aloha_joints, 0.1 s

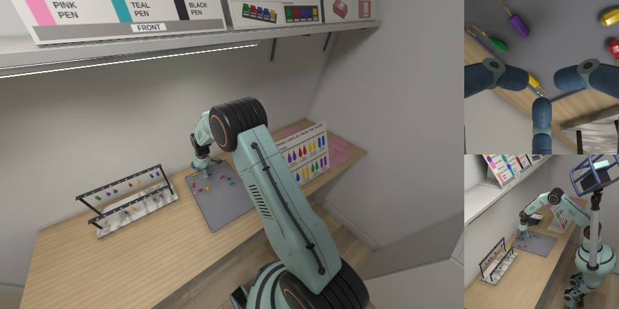R joints -1 41 87 3 34 -113, 594 15 80, 17 3 -98, -36 93 -3, 24, tips 0 -21 132, 17 10 133, -17 10 133. Torso joints 284. Base. Camera 42 167 739, 61 -38 -70, -53 -85 0
[-0.010, 0.721, 1.526, 0.056, 0.591, -1.974, 0.17, 0.000, -0.021, 0.132, 0.017, 0.010, 0.133, -0.017, 0.010, 0.133, 0.284, 0.000, 0.000, 0.000]

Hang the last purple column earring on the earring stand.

[-0.003, 0.784, 1.422, -0.024, 0.704, -2.262, 0.17, 0.000, -0.020, 0.132, 0.017, 0.010, 0.133, -0.017, 0.010, 0.132, 0.284, 0.000, 0.000, 0.000]
